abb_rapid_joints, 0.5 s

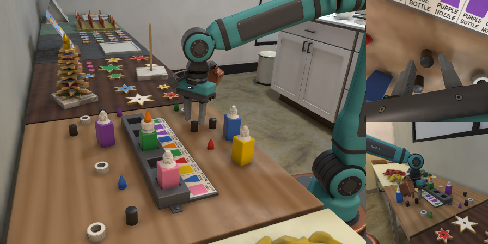R joints 3 -6 117 0 69 132, 572 -25 42, 0 0 -100, 71 -71 0, 39. Base. Camera 717 821 454, -11 -89 -44, -99 12 2
MoveAbsJ [2.7,-6.3,116.7,-0.2,69.4,132.5], vmax, fine, tool0;
g_MoveTo 39.3;
Set_base [0.0,0.0,0.0];

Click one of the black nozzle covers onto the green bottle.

MoveAbsJ [2.7,-5.6,118.3,-0.2,67.1,132.5], vmax, fine, tool0;
